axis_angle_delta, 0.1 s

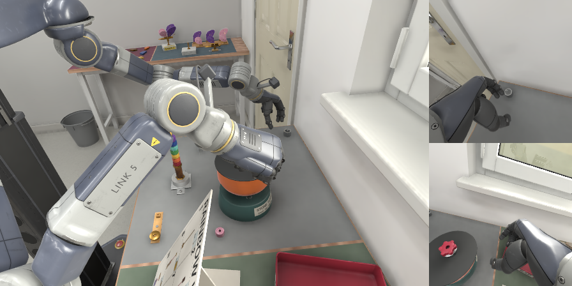R 570 -76 244, 0 37 -93, 100 0 0, 29, tips 15 16 124, 15 77 125, 7 44 74, -10 40 66, -21 39 59. L 639 361 79, 22 -19 -96, -57 -82 3, 46, tips 15 -16 124, 24 -77 125, 6 -77 126, -10 -40 67, -22 -39 60. Base. Camera 562 -464 585, -15 80 -58, 99 13 -8

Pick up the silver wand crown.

right position: 0.0 0.0 0.0; rotation: 0.89 0.43 0.16 0.1; gripper: 2.9; thumb: 0.0 0.0 0.0; index: 0.0 -0.1 0.0; middle: 0.0 0.0 0.0; ring: 0.0 0.0 -0.1; little: 0.0 0.0 0.0
left position: 2.7 2.0 -1.4; rotation: 0.20 0.07 0.98 8.4; gripper: 4.6; thumb: 0.0 0.0 0.0; index: 0.0 0.0 0.0; middle: 0.1 0.0 -0.1; ring: 0.0 0.0 0.0; little: 0.0 0.0 0.0
base: 0.0 0.0 0.0
